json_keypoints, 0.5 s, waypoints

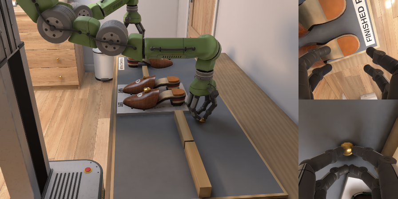R 647 -239 32, 0 0 -100, -97 -26 0, 11, tips 18 -14 146, 18 13 145, -18 7 144, -18 -6 144. L 423 412 128, 0 0 -100, -93 38 0, 61, tips 19 38 146, 18 -38 146, -18 -39 147, -18 38 147. Base. Camera 384 -1086 565, 8 87 -48, 100 -8 1
{"right": {"points": [647.4, -239.3, 151.8, 662.4, -235.2, 31.8, 632.5, -243.3, 31.8], "thumb": [18.1, -13.7, 145.6], "index": [18.4, 13.3, 145.4], "middle": [-18.4, 6.6, 143.6], "ring": [-18.4, -5.7, 143.8]}, "left": {"points": [422.9, 411.5, 247.6, 385.1, 427.2, 127.7, 460.1, 396.7, 127.4], "thumb": [18.8, 38.4, 146.3], "index": [18.4, -38.4, 146.5], "middle": [-18.4, -38.5, 146.6], "ring": [-18.4, 38.2, 146.7]}, "base": [0.0, 0.0, 0.000]}

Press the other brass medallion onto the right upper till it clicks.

{"right": {"points": [599.4, -182.0, 219.1, 609.0, -178.2, 99.1, 590.5, -185.9, 99.0], "thumb": [18.1, -5.5, 142.4], "index": [18.4, 0.7, 140.4], "middle": [-18.4, -1.2, 140.5], "ring": [-18.4, 2.1, 139.7]}, "left": {"points": [422.4, 411.4, 247.9, 384.6, 427.1, 128.1, 459.4, 396.7, 127.8], "thumb": [18.8, 38.2, 146.3], "index": [18.4, -38.8, 146.5], "middle": [-18.4, -38.2, 146.6], "ring": [-18.4, 37.9, 146.7]}, "base": [0.2, 0.1, 0.000]}
